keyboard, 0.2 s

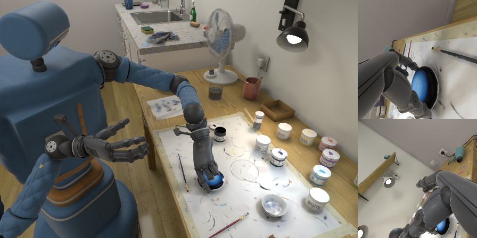R -131 402 493, 84 -14 52, 52 -3 -85, 96, tips 17 -13 122, 29 106 124, 6 107 125, -18 107 121. L 103 611 506, 47 87 -14, 18 6 98, 56, tips 13 3 124, 28 -95 126, 6 -44 69, -13 -40 61. Camera 1384, -1 59 81, 100 1 0

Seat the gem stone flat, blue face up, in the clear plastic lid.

L> r2 x15 middle 0 0 -1 ring 0 0 -1
